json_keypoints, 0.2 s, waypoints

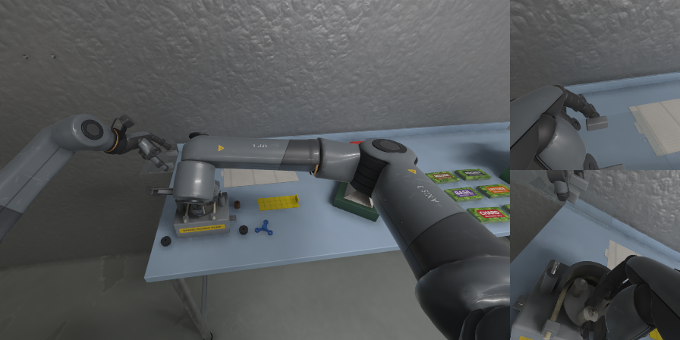R 551 30 946, 3 14 -99, 95 -31 -2, 5, tips 17 32 123, 25 62 125, 6 45 63, -14 42 56. L 705 119 1029, -6 -57 -82, -100 3 6, 51, tips 16 -2 124, 28 -94 125, 6 -45 64, -14 -43 56. Base. Head -14 39. Camera 133 -21 1405, 75 -19 -63, -25 -97 0
{"right": {"points": [547.4, 13.5, 1065.0, 538.9, 34.3, 946.4, 562.7, 26.6, 946.0], "thumb": [16.5, 31.9, 123.5], "index": [24.8, 61.7, 124.9], "middle": [5.6, 45.1, 63.2], "ring": [-13.5, 42.4, 56.3]}, "left": {"points": [712.8, 187.4, 1127.9, 669.8, 120.6, 1031.3, 740.2, 118.2, 1027.4], "thumb": [16.4, -2.1, 124.1], "index": [27.8, -93.8, 125.4], "middle": [5.6, -44.5, 63.6], "ring": [-13.5, -42.7, 56.3]}, "base": [0.0, 0.0, 0.000], "head": [-0.248, 0.682]}

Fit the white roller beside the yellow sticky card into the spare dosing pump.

{"right": {"points": [547.4, 13.1, 1064.5, 538.3, 34.1, 946.0, 563.2, 25.9, 945.6], "thumb": [16.5, 31.2, 123.3], "index": [24.8, 62.8, 124.8], "middle": [5.6, 45.1, 63.1], "ring": [-13.4, 42.4, 56.3]}, "left": {"points": [712.7, 187.2, 1128.2, 677.3, 120.1, 1031.2, 732.8, 118.3, 1028.1], "thumb": [20.3, -27.8, 123.1], "index": [24.8, -68.3, 125.4], "middle": [5.6, -44.6, 63.6], "ring": [-13.4, -42.3, 56.3]}, "head": [-0.247, 0.682]}
